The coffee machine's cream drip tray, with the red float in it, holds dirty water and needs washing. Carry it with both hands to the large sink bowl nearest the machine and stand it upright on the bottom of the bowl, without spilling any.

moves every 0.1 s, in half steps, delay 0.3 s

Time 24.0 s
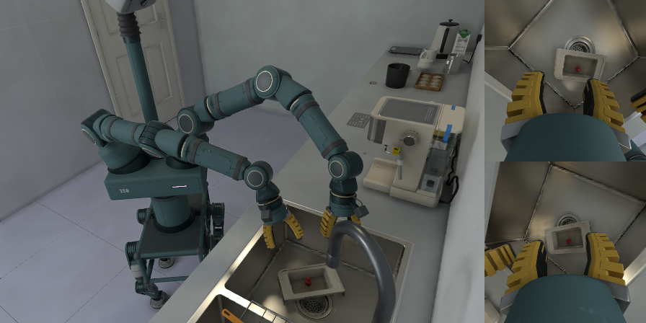C533 R519670408533583456406532490055e428618466 L558670412496596474401493488055e519588490

hold
hold
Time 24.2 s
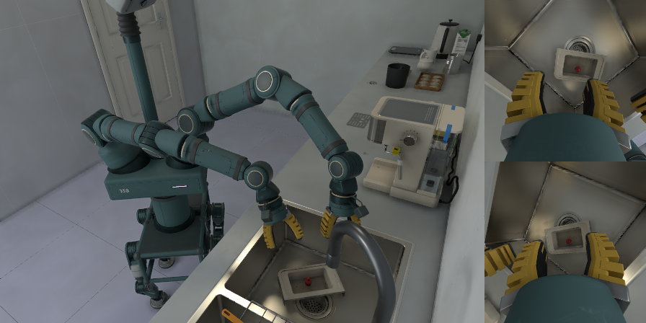C533 R519670408533583456406532490055e428618466 L558670412496596474401493488055e519588490

hold
hold
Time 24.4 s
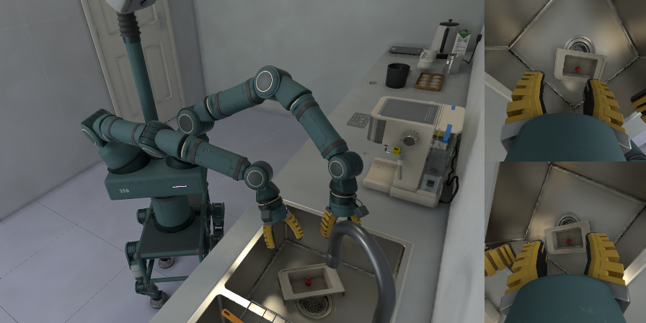C533 R519670408533583456406532490055e428618466 L558670412496596474401493488055e519588490

hold
hold
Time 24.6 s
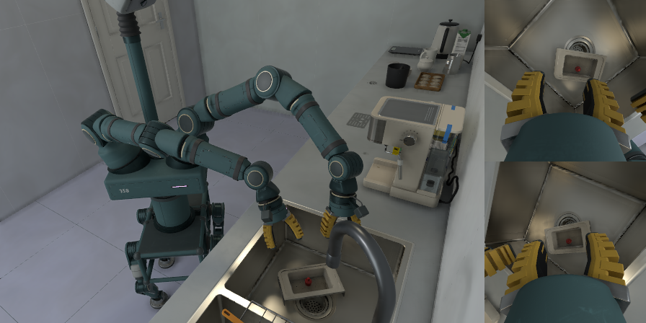C533 R519670408533583456406532490055e428618466 L558670412496596474401493488055e519588490

hold
hold
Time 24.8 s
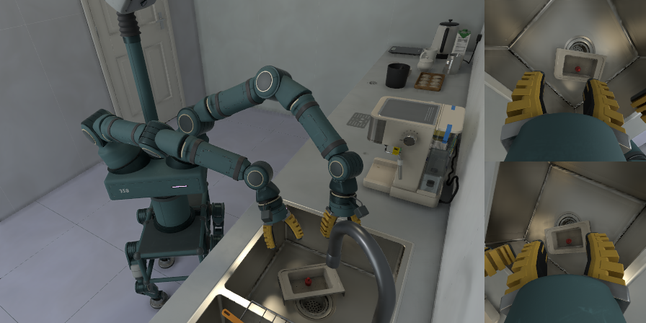C533 R519670408533583456406532490055e428618466 L558670412496596474401493488055e519588490

hold
hold
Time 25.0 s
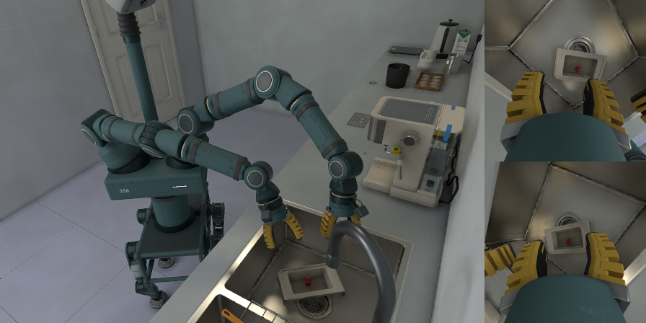C533 R519670408533583456406532490055e428618466 L558670412496596474401493488055e519588490

done
